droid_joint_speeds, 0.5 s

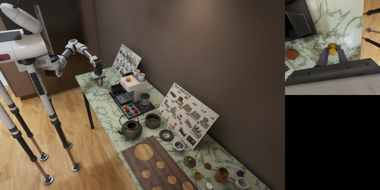R joints -51 102 89 135 81 82 8, 566 -97 100, 0 1 -100, -100 1 0, 29. Torso joints 670. Base. Camera 184 -1313 964, 46 64 -62, 83 -55 4

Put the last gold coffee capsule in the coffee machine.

[0.82, 0.08, 0.01, -0.35, -0.11, 0.01, -0.47, 0.79, 0.000, 0.000, 0.000, 0.000]
